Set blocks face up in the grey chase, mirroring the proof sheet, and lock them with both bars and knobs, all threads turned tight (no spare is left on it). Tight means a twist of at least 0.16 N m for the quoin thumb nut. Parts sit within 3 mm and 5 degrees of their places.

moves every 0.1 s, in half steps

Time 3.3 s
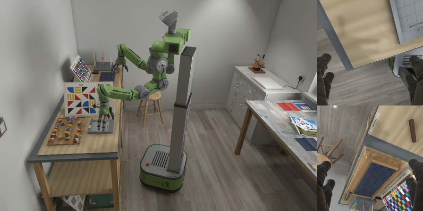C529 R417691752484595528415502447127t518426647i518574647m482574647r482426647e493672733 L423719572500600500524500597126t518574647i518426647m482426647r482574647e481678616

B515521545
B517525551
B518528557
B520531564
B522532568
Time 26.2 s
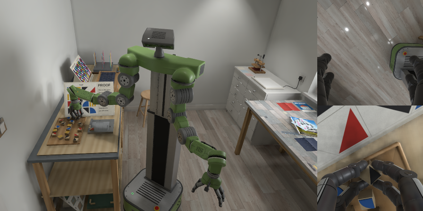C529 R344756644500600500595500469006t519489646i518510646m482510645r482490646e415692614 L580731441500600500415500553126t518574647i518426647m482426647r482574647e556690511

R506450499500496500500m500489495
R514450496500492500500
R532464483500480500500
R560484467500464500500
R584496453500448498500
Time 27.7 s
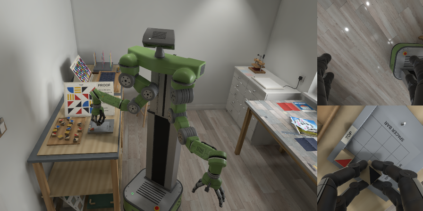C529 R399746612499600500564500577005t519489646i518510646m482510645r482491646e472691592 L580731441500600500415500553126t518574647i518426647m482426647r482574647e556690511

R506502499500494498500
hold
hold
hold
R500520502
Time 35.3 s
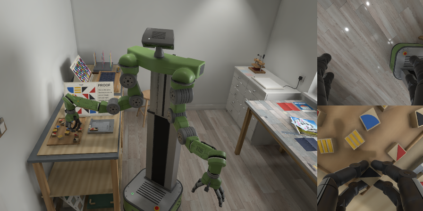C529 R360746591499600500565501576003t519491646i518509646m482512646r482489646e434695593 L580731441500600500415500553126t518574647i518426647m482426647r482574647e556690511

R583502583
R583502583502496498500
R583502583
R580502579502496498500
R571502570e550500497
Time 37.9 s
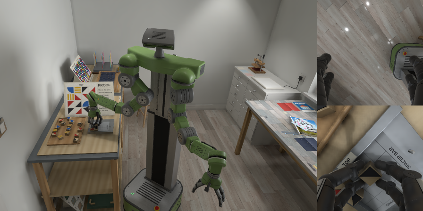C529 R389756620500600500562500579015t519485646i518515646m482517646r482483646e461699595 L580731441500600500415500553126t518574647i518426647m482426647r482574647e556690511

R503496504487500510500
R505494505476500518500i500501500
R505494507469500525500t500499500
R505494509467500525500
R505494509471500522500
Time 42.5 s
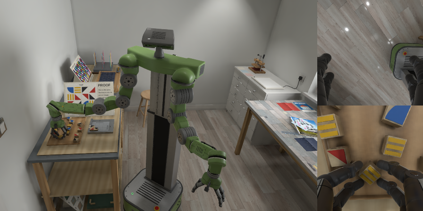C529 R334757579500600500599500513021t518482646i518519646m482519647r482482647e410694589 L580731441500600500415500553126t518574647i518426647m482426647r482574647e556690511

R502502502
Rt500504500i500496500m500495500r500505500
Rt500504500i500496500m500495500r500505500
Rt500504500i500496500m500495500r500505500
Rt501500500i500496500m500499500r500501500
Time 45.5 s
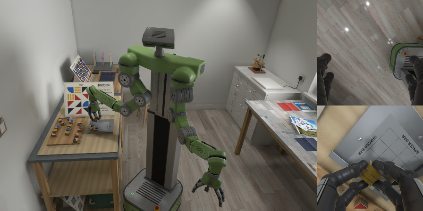C529 R388747625500600500579500438006t519489646i518511646m482510646r482490646e458700596 L580731441500600500415500553126t518574647i518426647m482426647r482574647e556690511

hold
R502520502
R502538502t499508496i501487494m501488495r501512495
R500542502
R498538502t499506497i501490495m501491496r501509496
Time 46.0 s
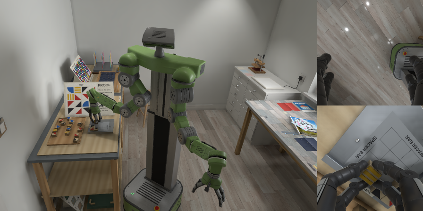C529 R389753625500600500579500438006t519489646i518511646m482510646r482490646e458703596 L580731441500600500415500553126t518574647i518426647m482426647r482574647e556690511

R500524502t500502499i500497499m500497499r500503499
Rt501500500i500501500m500501500r500499500
Rt500499500i500501500m500501500r500499500
Rt500498500i500502500m500502500r500499500
Rt500497500i500502500m500502500r500498500
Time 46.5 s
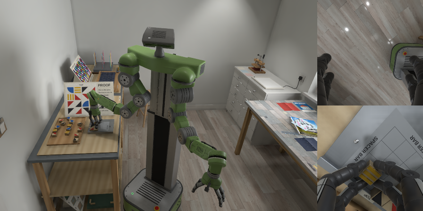C529 R389756625500600500579500438011t519487646i518513646m482512646r482488646e459704596 L580731441500600500415500553126t518574647i518426647m482426647r482574647e556690511

Ri500502500m500502500
Ri500502500r500498499
R500500502496500503500i500501500
R503496504487500510500m500502500r500498500
R505494505476500518500t499499500m500502500r500498501
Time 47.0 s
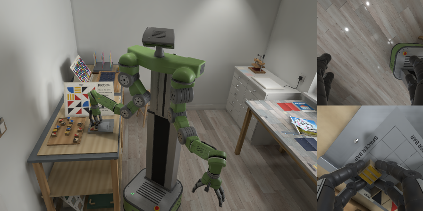C529 R389756625497600496579500438015t519485646i518516646m482514646r482486645e459705596 L580731441500600500415500553126t518574647i518426647m482426647r482574647e556690511

R505492507469500525500i500501500m500502500r500498501
R505494509467500525500t499498501
R505494507469500523500t500499501
R503496506475500520500r500499500
R495498497486500512500
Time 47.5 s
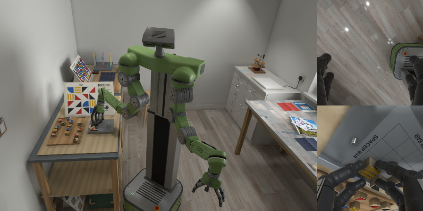C529 R389754626476592469579500438018t518483647i518517646m482516646r482484646e461706595 L580731441500600500415500553126t518574647i518426647m482426647r482574647e556690511

R488498486495500505500m500501500
R483500480
R481500481
R483500482
R485500484
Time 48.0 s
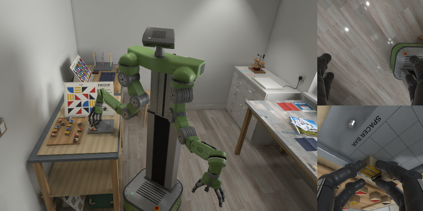C529 R385754621474591467579500438018t518483647i518517646m482517646r482483646e461707595 L580731441500600500415500553126t518574647i518426647m482426647r482574647e556690511

R493500491
R498500498
Ri500500501
hold
R500498502
R503490506
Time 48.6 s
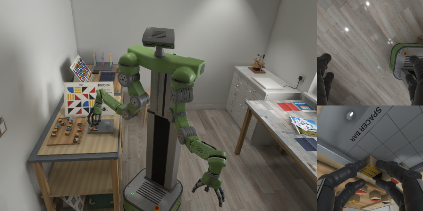C529 R384754620474591467579500438019t518483647i518517647m482517646r482483646e461707595 L580731441500600500415500553126t518574647i518426647m482426647r482574647e556690511

R505480509t500498500i500502500m500502500r500498500
R500472498504498497500
R487470480507498495500
R466480450515494490500
R447490427522492487500
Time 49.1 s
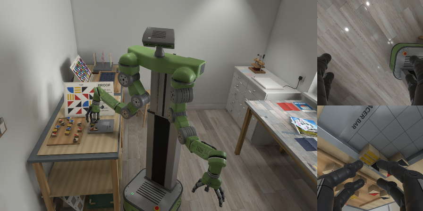C529 R381748615479594473580501440022t518481647i518519647m482519646r482481646e460705596 L580731441500600500415500553126t518574647i518426647m482426647r482574647e556690511

R434496409526490482500
R431496403527488480500
R436496408526488482500
R444496419522490485500
R461496441515494490500
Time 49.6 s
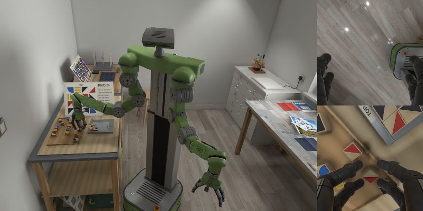C529 R364747591498600496586500449022t518481647i518519647m482519646r482481646e441702595 L580731441500600500415500553126t518574647i518426647m482426647r482574647e556690511

R477496465507496495500
R492498487
R500498498500500500500
hold
R500498502
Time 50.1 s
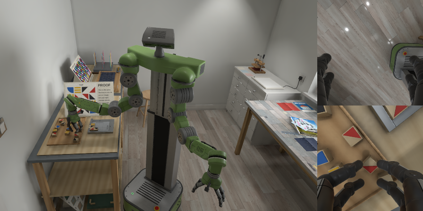C529 R361747586500600500587500450022t518481647i518519647m482519646r482481646e436700593 L580731441500600500415500553126t518574647i518426647m482426647r482574647e556690511

R500502502
R500514502
R500526502
R502534502
R502536500
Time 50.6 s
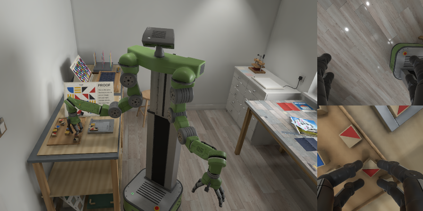C529 R361752586500600500587500450022t518481647i518519647m482519646r482481646e437702593 L580731441500600500415500553126t518574647i518426647m482426647r482574647e556690511

R500532500
R500524502t500503499i500496499m500498500r500502500
R502514502t500506499i500494499m500496500r500504500
Rt500505500i500494500m500496500r500504500
Rt500504500i500495500m500496500r500505500
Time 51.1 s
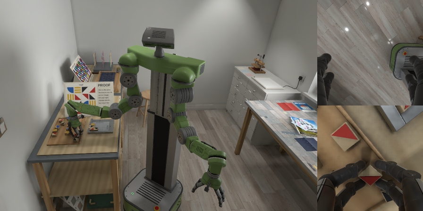C529 R361757586500600500587500450013t518486646i518514647m482516646r482484646e437705593 L580731441500600500415500553126t518574647i518426647m482426647r482574647e556690511

Rt500504500i500495500m500496500r500505500
Rt500504500i500495500m500496500r500505500
Rt500499500i500499500m500499500r500501500
R500500502t500503498i500494497m500494497r500506497
Rt500507497i500488494m500489495r500511495
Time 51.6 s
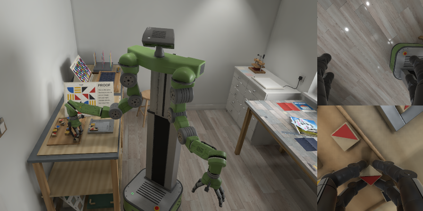C529 R361757586500600500587500450007t518488646i518511647m482513646r482488647e437705593 L580731441500600500415500553126t518574647i518426647m482426647r482574647e556690511

Rt500510496i500485493m500486494r500515493
R500494502i500487494m500488495r500513494
R500476502m500489496
R500458502i500486494m500490496r500512495
R503450504
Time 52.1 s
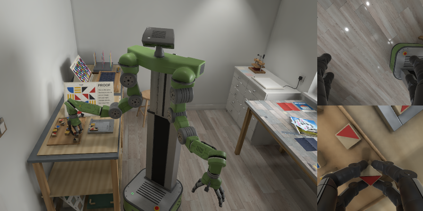C529 R361753586500600500587500450005t519490646i518510646m482511645r482490645e437703593 L580731441500600500415500553126t518574647i518426647m482426647r482574647e556690511

R507456507500500498500
R516474514499500496500
R528492526497500494500
R547498544493498495500
R567500559491498495500
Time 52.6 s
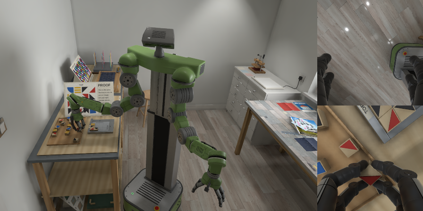C529 R368747592503600497587496450005t519490646i518510646m482511645r482490645e441700595 L580731441500600500415500553126t518574647i518426647m482426647r482574647e556690511

R581500571493502497500
R588500574498506500500
R588500572504510499500
R581502567508514499500
R563502553510514499500
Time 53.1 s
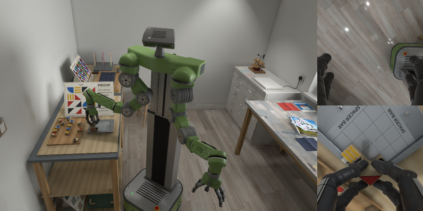C529 R390746610502600496583496444005t519490646i518510646m482511645r482490645e462700595 L580731441500600500415500553126t518574647i518426647m482426647r482574647e556690511

R544502538508512499500
R531502530504508501500
R526502522503506504500
R516500514
hold
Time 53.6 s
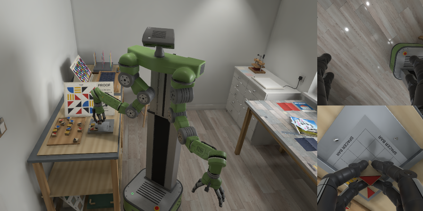C529 R399746618500600500579500438005t519490646i518510646m482511645r482490645e469701592 L580731441500600500415500553126t518574647i518426647m482426647r482574647e556690511

hold
hold
R498520500
R500540502
R500546502
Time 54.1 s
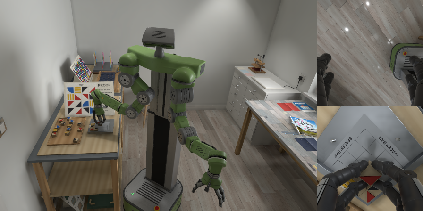C529 R399751618500600500579500438005t519490646i518510646m482511645r482490645e469702592 L580731441500600500415500553126t518574647i518426647m482426647r482574647e556690511

R500538502t499507497i501489496m501493497r501509497
R500522502t500502499i500496499m500497499r500503499
Rt500499500i500501500m500501500r500499500
Rt500499500m500501500
Rt500498500i500502500m500502500r500498500
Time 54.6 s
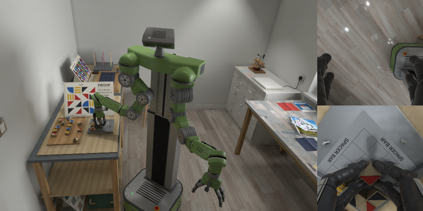C529 R399756618500600500579500438008t519488646i518512647m482512646r482488646e470705592 L580731441500600500415500553126t518574647i518426647m482426647r482574647e556690511

Rt500498500i500502500m500502500r500498500
Rt500497500i500502500m500503500
Ri500502499m500502500r500498499
Rt500499500m500500499
Rt500499500i500502500m500499500r500499500
R500500502498500502500m500501501r500499501
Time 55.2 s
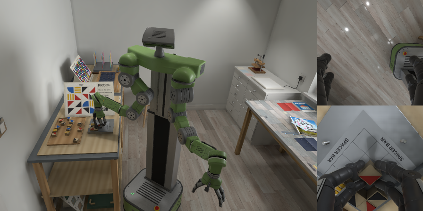C529 R399756618500600500579500438015t519485646i518515646m482515645r482485646e470705592 L580731441500600500415500553126t518574647i518426647m482426647r482574647e556690511

R501496504487500510500t499499500r500499501
R503494506474500518500i500501501m500502501
R505494509469500523500t500499500i500501500r500499500
R507494509467500525500i500501500
R505494507469500525500
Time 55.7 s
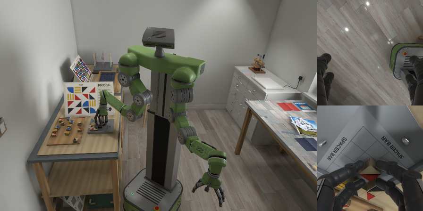C529 R399754618481595476579500438018t519483646i518517646m482516647r482483646e471705588 L580731441500600500415500553126t518574647i518426647m482426647r482574647e556690511

R503496504475500520500
R492498497486500512500
R482500488
R478500485
R477500483
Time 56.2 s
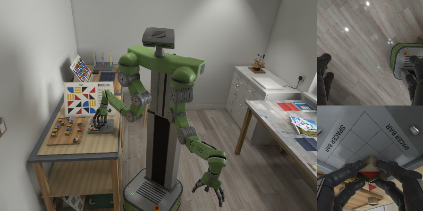C529 R395754615474591467579500439018t519483646i518517647m482517647r482483646e470706587 L580731441500600500415500553126t518574647i518426647m482426647r482574647e556690511

R478500485
R482500487
R489500492
hold
hold
hold
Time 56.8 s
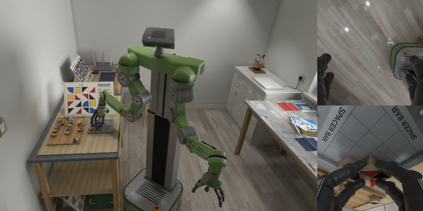C529 R392754613474591467579500439018t519483646i518517647m482517647r482483646e470707589 L580731441500600500415500553126t518574647i518426647m482426647r482574647e556690511

R505492507
R506484511t500498500i500502500m500502500r500498500
R499474506502500498500
R486468500503502495500m500502500
R462476491511502490500
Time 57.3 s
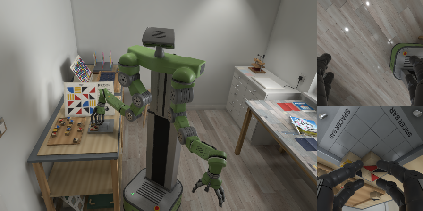C529 R392749614475592469578500438022t519481646i518519647m482518647r482481646e468706590 L580731441500600500415500553126t518574647i518426647m482426647r482574647e556690511

R439488481518502483500
R417496474523502478500
R403496470527504478500
R406496469527504480500
R419494474524504482500
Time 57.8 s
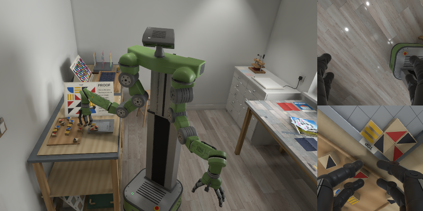C529 R370747607493599491577499436022t519481646i518519647m482519647r482481646e447704598 L580731441500600500415500553126t518574647i518426647m482426647r482574647e556690511

R445494482516502487500
R468496489511502494500
R487498496
R498498500500500500500
hold
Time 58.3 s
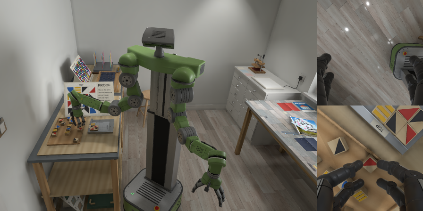C529 R362747604500600500575500434022t519481646i518519647m482519647r482481646e436701597 L580731441500600500415500553126t518574647i518426647m482426647r482574647e556690511

hold
R500514502
R500528502
R502536502
R502536502
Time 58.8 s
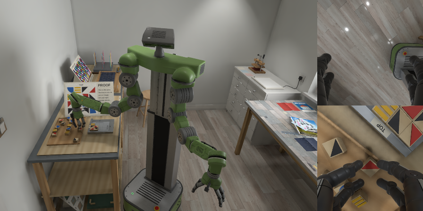C529 R362752604501600500576499435022t519481646i518519647m482519647r482481646e437703597 L580731441500600500415500553126t518574647i518426647m482426647r482574647e556690511

R500530502
R500524502t500502500i500497500m500497500r500502500
R502514502t500504500i500495500m500495500r500504500
Ri500495500m500495500
Rt500504500i500495500m500495500r500504500
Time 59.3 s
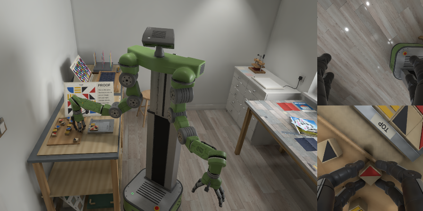C529 R362757604500600500576500435015t519485646i518515647m482515647r482484646e438705597 L580731441500600500415500553126t518574647i518426647m482426647r482574647e556690511

Rt500504500i500495500m500495500r500504500
Ri500495500m500495500r500504500
Ri500495500m500497500r500505500
Ri500496498m500495498r500504498
R500502502t499506497i500490495m500490495r500509496
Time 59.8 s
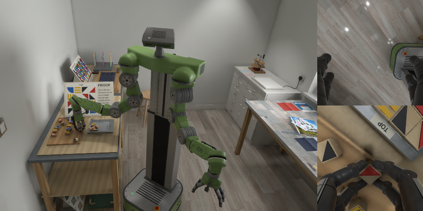C529 R362757604500600500576500435009t519487647i518511647m482511647r482487647e438705597 L580731441500600500415500553126t518574647i518426647m482426647r482574647e556690511

Rt499510496i500486493m500485493r500514494
R500496502r500513494
R500476502t500509496
R503454504
R509450509
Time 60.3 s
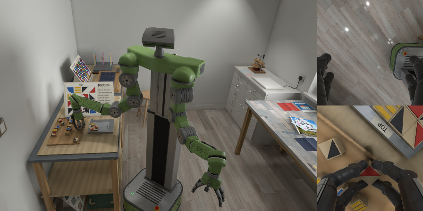C529 R362752604500600500576500434005t519489646i518510646m482510646r482489646e437703597 L580731441500600500415500553126t518574647i518426647m482426647r482574647e556690511

R520458515
R547474529500498500500
R570492546500496500500
R590500559500496498500
R597500565500496498500
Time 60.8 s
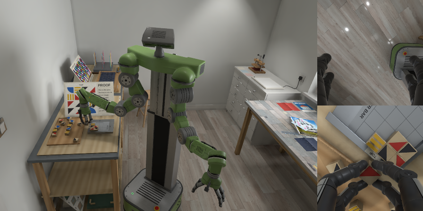C529 R376746614499600500577500436005t519489646i518510646m482510646r482489646e450702597 L580731441500600500415500553126t518574647i518426647m482426647r482574647e556690511

R592502561
R581502555502496498500
R558502540
R536502523
R516502512
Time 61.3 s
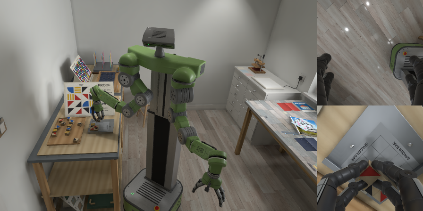C529 R395747626500600500579500438005t519489646i518510646m482510646r482489646e463701594 L580731441500600500415500553126t518574647i518426647m482426647r482574647e556690511

hold
hold
hold
R500520502e504500497 Le500502500
R500540502
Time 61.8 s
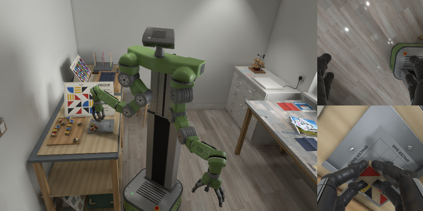C529 R395748626500600500579500438005t519489646i518510646m482510646r482489646e463701594 L580731441500600500415500553126t518574647i518426647m482426647r482574647e556690511

R502544502
R500538502t500506497i500491496m500490495r500509496
R500522502t500502499i500497499m500496499r500503499
Rt500499500i500501500m500501500r500499500
R500500502t500499500i500501500m500502500r500499500
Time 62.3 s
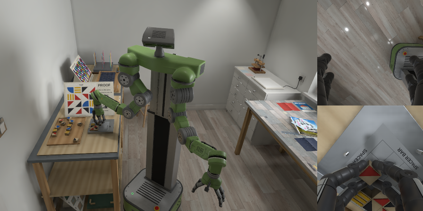C529 R396756626500600500579500438008t519488646i518511646m482511646r482487646e464704593 L580731441500600500415500553126t518574647i518426647m482426647r482574647e556690511

Rt500498500i500502500m500502500r500499500
Rt500498500i500502500m500502500r500498500
Rt500498500i500502500m500502500
Ri500502500r500498500
R500496502i500501500r500499500
R500482502t499499500i500502500m500503500
R503468504i500502500r500499500
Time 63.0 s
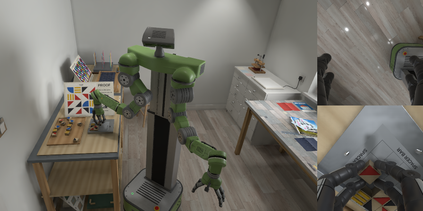C529 R395754626500600500579500438014t519485646i518515646m482514646r482484646e464703593 L580731441500600500415500553126t518574647i518426647m482426647r482574647e556690511

R515474516
R525490531t500499500
R526502537t500499500i500501500m500501500
R523508533t500499500
R511520517t500499500
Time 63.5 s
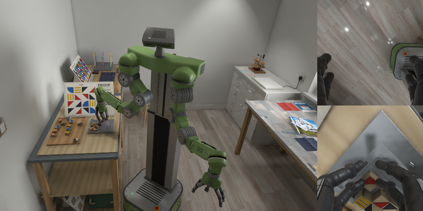C529 R401752633500600500579500438017t518483646i518517646m482517646r482484646e465702593 L580731441500600500415500553126t518574647i518426647m482426647r482574647e556690511

R498526498t500500501
R487518484t500500501
R480506475
R478500473
R480498475
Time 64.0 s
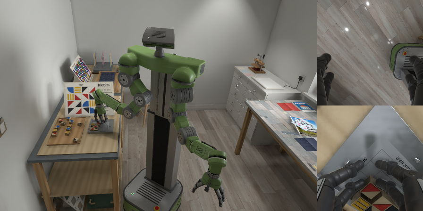C529 R398756629500600500579500438018t518483647i518517646m482517646r482484646e464703593 L580731441500600500415500553126t518574647i518426647m482426647r482574647e556690511

R490500485
R497500496
hold
hold
R505492505r500500501
R505480509t500497500i500503500m500503500r500497501
